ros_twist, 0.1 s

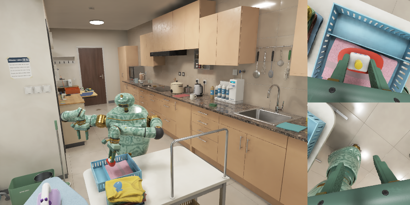R 340 -312 209, -1 0 -100, -13 -99 0, 60. L 546 -13 147, 17 -20 -97, -76 -65 0, 39. Base. Camera 1735 454 824, -97 -13 -22, -12 99 -3

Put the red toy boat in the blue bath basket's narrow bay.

right_twist: {linear: {x: 0.000, y: 0.000, z: 0.000}, angular: {x: 0.00, y: 0.00, z: 0.00}}
right_gripper: {position: 0.060}
left_twist: {linear: {x: 0.013, y: -0.098, z: -0.026}, angular: {x: -0.03, y: -0.03, z: -0.17}}
left_gripper: {position: 0.037}
cmd_vel: {linear: {x: 0.000, y: 0.000}, angular: {z: 0.00}}
